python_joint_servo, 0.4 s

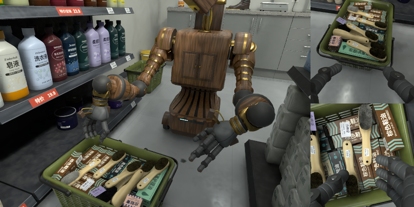R joints 49 9 69 4 -104 100, 727 -329 361, 24 -6 -97, -26 -97 0, 44, tips 0 -31 145, 23 30 146, 0 30 146, -23 30 146. L joints 58 3 53 51 -102 18, 736 96 442, 7 -74 -67, -100 -9 0, 68, tips 0 44 145, 23 -100 131, 0 -42 146, -23 -100 131. Torso joints 152. Camera 1326 135 880, -85 -28 -44, -33 94 3
right.servo_j([0.850, 0.152, 1.209, 0.062, -1.818, 1.752])
right.gripper.move(0.044)
right.move_thumb(0.000, -0.031, 0.145)
right.move_index(0.023, 0.030, 0.146)
right.move_middle(0.000, 0.030, 0.146)
right.move_ring(-0.023, 0.030, 0.146)
left.servo_j([1.015, 0.055, 0.929, 0.893, -1.777, 0.314])
left.gripper.move(0.068)
left.move_thumb(0.000, 0.044, 0.145)
left.move_index(0.023, -0.100, 0.131)
left.move_middle(0.000, -0.042, 0.146)
left.move_ring(-0.023, -0.100, 0.131)
torso.move(0.152)

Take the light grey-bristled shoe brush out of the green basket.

right.servo_j([0.855, 0.153, 1.216, 0.063, -1.830, 1.752])
right.gripper.move(0.045)
right.move_thumb(0.000, -0.032, 0.145)
right.move_index(0.023, 0.031, 0.146)
right.move_middle(0.000, 0.031, 0.146)
right.move_ring(-0.023, 0.031, 0.146)
left.servo_j([1.023, 0.055, 0.930, 0.894, -1.783, 0.321])
left.move_index(0.023, -0.103, 0.129)
left.move_ring(-0.023, -0.103, 0.129)
torso.move(0.111)
